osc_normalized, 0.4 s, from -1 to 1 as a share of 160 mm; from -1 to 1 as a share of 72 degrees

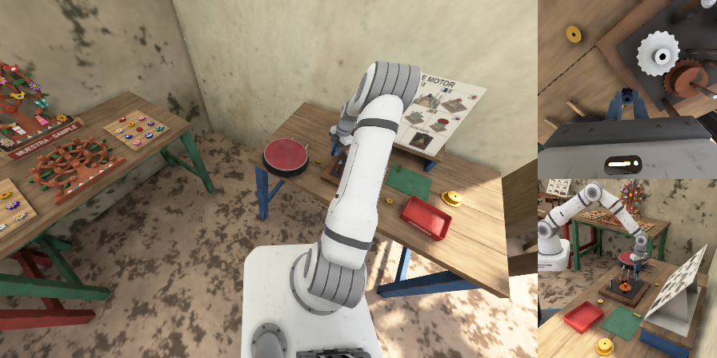R 623 -209 85, -1 0 -100, -92 -39 1, 18. Base. Camera -3 147 741, 58 -2 -81, -4 -100 0

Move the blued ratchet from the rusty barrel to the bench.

[0.291, 0.154, -0.314, 0.000, 0.000, 0.000, 0.99, 0.000, 0.000, 0.000]
